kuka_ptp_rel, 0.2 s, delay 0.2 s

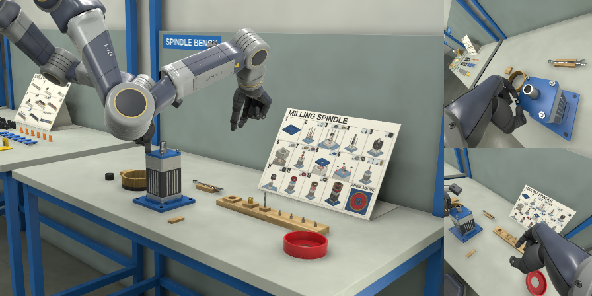R joints 77 40 -55 88 68 -84 -21, 465 -350 1152, -8 33 -94, 96 26 1, 12, tips 15 28 125, 15 66 125, 6 44 74, -10 40 66, -21 39 60. L joints 2 49 -88 69 20 -98 123, 476 31 1009, 0 0 -100, -62 -79 0, 8, tips 18 -30 106, 18 -64 108, 7 -43 73, -10 -40 66, -21 -39 59. Torso joints 843. Base. Camera -478 -1222 1382, 70 68 -22, 70 -71 1

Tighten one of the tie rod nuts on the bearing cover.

R: PTP_REL {A1 -0.06, A2 0.10, A3 0.07, A4 -0.29, A5 0.11, A6 0.04, A7 -0.17}
R: GRIP(11.1)
L: PTP_REL {A1 -0.21, A2 0.02, A3 0.08, A4 -0.37, A5 0.03, A6 0.17, A7 -0.05}
L: GRIP(1.1)
L: SET_index({index_x 0.2, index_y 1.4, index_z 0.3})
